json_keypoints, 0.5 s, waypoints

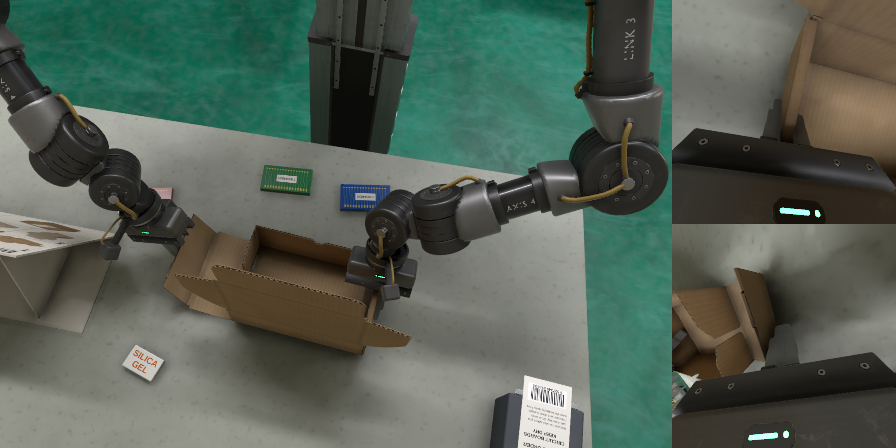R 428 -211 38, 17 39 -90, -3 -92 -40, 0. L 442 135 24, 45 -1 -89, -3 -100 0, 9. Base. Camera 721 104 943, -42 -7 -90, -22 97 3
{"right": {"points": [407.0, -257.6, 146.7, 427.9, -201.6, 42.2, 427.4, -219.9, 34.1]}, "left": {"points": [388.3, 136.0, 131.1, 441.6, 120.4, 23.7, 442.4, 149.3, 23.8]}, "base": [0.0, 0.0, 0.000]}

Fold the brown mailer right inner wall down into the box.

{"right": {"points": [410.2, -263.5, 154.3, 432.8, -207.2, 50.0, 432.0, -230.2, 40.4]}, "left": {"points": [391.7, 136.4, 128.3, 444.4, 123.1, 20.6, 445.2, 147.5, 20.7]}, "base": [0.2, 0.0, -0.001]}
